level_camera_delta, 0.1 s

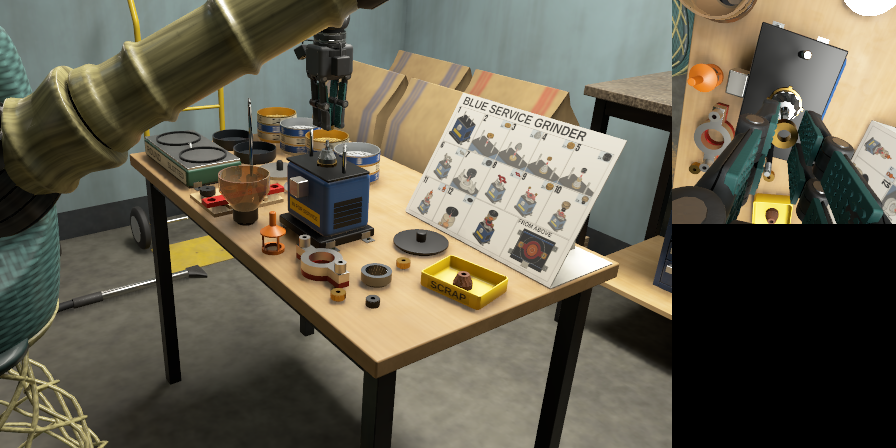R -7 362 1313, 0 100 -1, 82 0 57, 20. Base. Camera 611, 1 41 91, 100 -2 0

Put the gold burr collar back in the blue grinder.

R499511501501501500496 B500500500
